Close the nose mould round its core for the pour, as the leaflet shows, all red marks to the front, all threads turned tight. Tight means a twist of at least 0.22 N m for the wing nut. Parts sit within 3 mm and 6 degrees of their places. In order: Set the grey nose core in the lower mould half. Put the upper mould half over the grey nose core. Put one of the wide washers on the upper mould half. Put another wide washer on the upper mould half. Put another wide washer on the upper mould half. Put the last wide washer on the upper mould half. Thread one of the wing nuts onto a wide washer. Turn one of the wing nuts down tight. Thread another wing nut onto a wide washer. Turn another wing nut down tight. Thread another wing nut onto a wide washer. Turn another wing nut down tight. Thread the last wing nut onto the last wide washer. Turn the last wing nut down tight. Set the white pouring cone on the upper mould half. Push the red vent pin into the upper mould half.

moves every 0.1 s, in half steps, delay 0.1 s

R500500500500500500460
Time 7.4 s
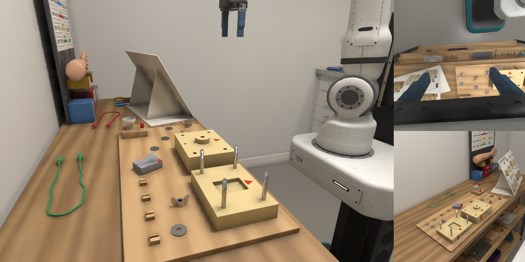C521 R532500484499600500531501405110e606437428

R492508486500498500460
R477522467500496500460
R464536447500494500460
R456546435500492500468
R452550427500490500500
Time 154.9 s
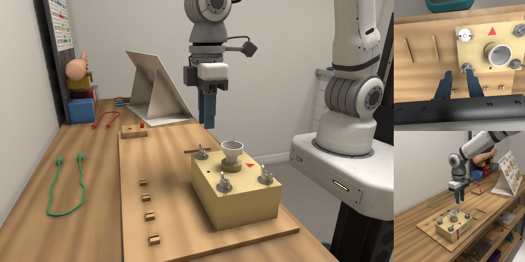C521 R504545381500600499529499404026e581442412

R443516588
R443518588
R441520588
R441520588
R441518586500500500500
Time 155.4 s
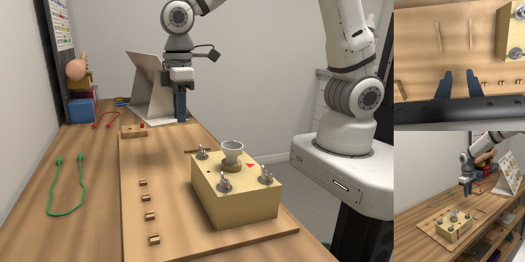C521 R488549405500600499529499404026e570445417

R441518586
R441520588
R443520588
R443518588
R443518586
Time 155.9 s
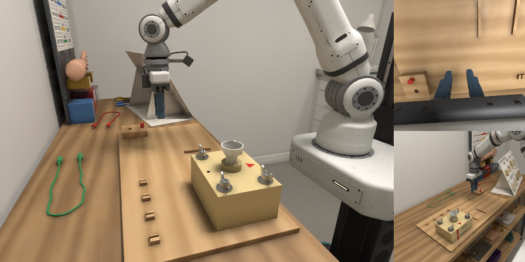C521 R473554428500600499529499404026e557452425

R441518586
R441518586
R445518584
R454516569
R468512551
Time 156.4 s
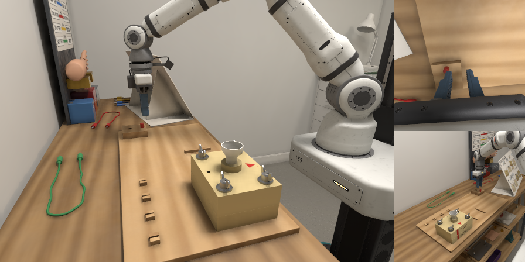C521 R457559451500600499529499404026e543464436

R483506527
R494500508
hold
hold
R500518500
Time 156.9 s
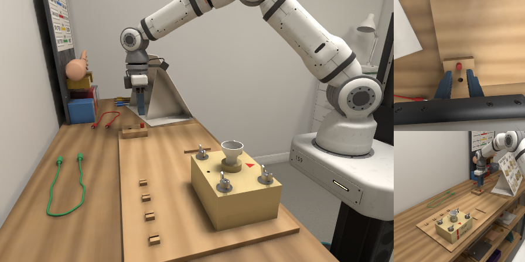C521 R454560456500600499529500404026e539468439

R498536500
R498542500
R500538500
R502530500
R500522500
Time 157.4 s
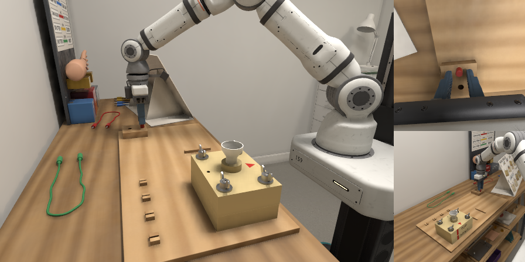C521 R454569456500600500529500404026e537471440

R500512500
hold
hold
R500498500500500500481
hold
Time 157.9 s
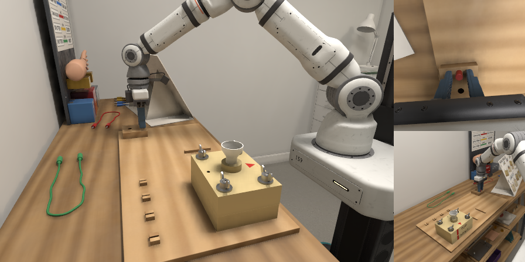C521 R454572456500600500529500404026e536472440

R500500500
hold
hold
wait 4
R500482502
R500466500
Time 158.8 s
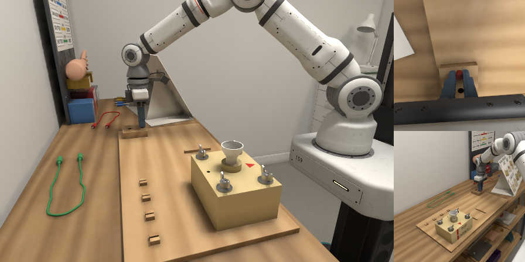C521 R454571456500600500529500404012e536472440

R504464496
R508472486
R517480467
R526480449
R538478429
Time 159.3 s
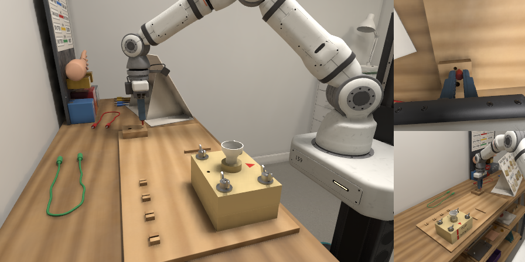C521 R455564453500600500529500404012e539467438

R545476417
R549476410
R547476410
R547476412
R547476410
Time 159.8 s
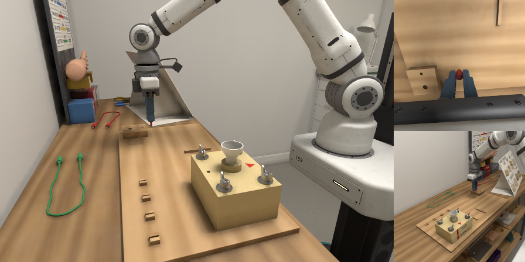C521 R467558431499600500529500404012e550457427

R547474410
R547476410
R547476412
R547476412
R547476412
